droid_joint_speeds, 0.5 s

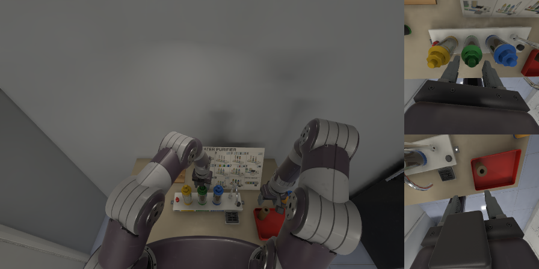R joints 23 27 31 115 0 8 -23, 332 -304 273, -1 0 -100, 0 -100 0, 59. L joints -26 44 33 77 1 26 -166, 435 2 225, -2 0 -100, -20 -98 0, 53. Torso joints 989. Base. Camera 25 -1 1018, 71 1 -70, 1 -100 0

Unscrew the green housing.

[0.00, 0.00, 0.00, 0.00, 0.00, 0.00, 0.00, 0.38, -0.01, 0.12, 0.02, -0.07, -0.02, -0.07, 0.01, 0.44, 0.000, 0.000, 0.000, 0.000]
